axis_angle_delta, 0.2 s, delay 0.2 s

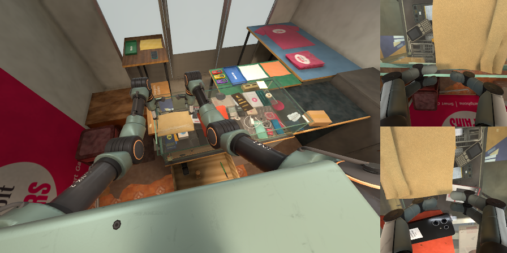R 628 -103 362, 1 8 -100, 100 0 1, 22, tips 0 -20 129, 12 19 130, -12 19 130. L 629 100 362, 2 -9 -100, -100 0 -2, 22, tips 0 20 129, 12 -19 131, -12 -19 130. Base. Camera 123 -13 997, 51 -10 -85, -19 -98 0

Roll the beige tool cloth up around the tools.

right position: -0.4 1.5 -3.1; rotation: 0.06 -0.97 0.25 1.9; gripper: 2.2; thumb: 0.0 0.0 0.0; index: 0.0 0.0 0.0; middle: 0.0 0.1 0.0
left position: -0.4 -1.5 -3.1; rotation: -0.41 -0.91 -0.02 2.1; gripper: 2.2; thumb: 0.0 0.0 0.0; index: 0.0 0.0 0.1; middle: 0.0 0.0 0.1
